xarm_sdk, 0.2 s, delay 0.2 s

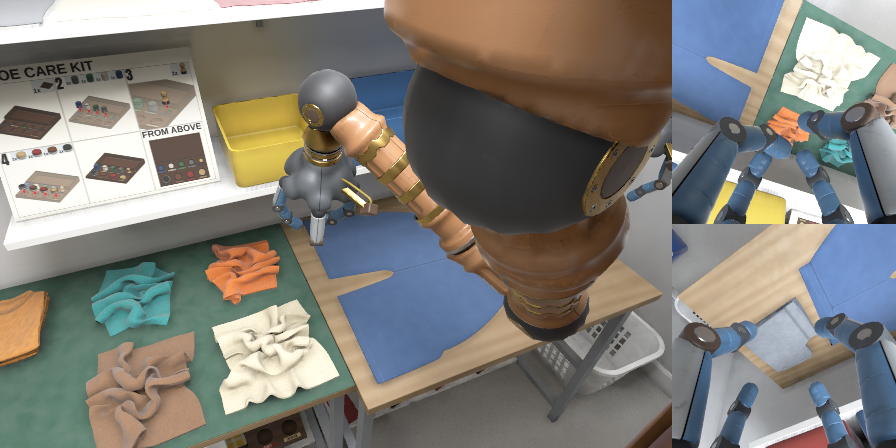R 449 -449 400, 26 0 -97, 93 26 25, 96, tips 0 -55 185, 60 0 185, 0 60 185, -62 0 185. L 519 221 400, 26 0 -97, -91 34 -24, 50, tips 0 35 179, 3 0 162, 0 -35 179, -35 0 179. Base. Camera -88 411 920, 72 -27 -64, -35 -94 1
right.set_servo_cartesian([449.2, -449.5, 400.2, 165.4, 3.8, 104.6])
right.set_gripper_position(416)
right.move_thumb(0.0, -54.9, 184.9)
right.move_index(60.2, 0.0, 185.1)
right.move_middle(0.0, 60.2, 185.1)
right.move_ring(-62.0, 0.0, 185.1)
left.set_servo_cartesian([519.1, 220.7, 400.4, -166.0, 4.8, -109.3])
left.set_gripper_position(216)
left.move_thumb(0.0, 34.7, 178.5)
left.move_index(3.1, 0.0, 161.6)
left.move_middle(0.0, -34.6, 178.7)
left.move_ring(-34.6, 0.0, 178.7)
base.move(0.0, 0.0, 0.0)

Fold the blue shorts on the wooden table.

right.set_servo_cartesian([449.4, -449.2, 399.2, 165.4, 3.8, 104.6])
right.set_gripper_position(301)
right.move_thumb(0.0, -42.2, 179.2)
right.move_index(34.0, 0.0, 179.8)
right.move_middle(0.0, 46.3, 181.3)
right.move_ring(-51.8, 0.0, 181.7)
left.set_servo_cartesian([518.6, 220.8, 399.0, -166.0, 4.8, -109.3])
left.set_gripper_position(217)
left.move_thumb(0.0, 34.9, 178.6)
left.move_index(-12.3, 0.0, 149.4)
left.move_middle(0.0, -35.2, 179.5)
left.move_ring(-35.2, 0.0, 179.5)
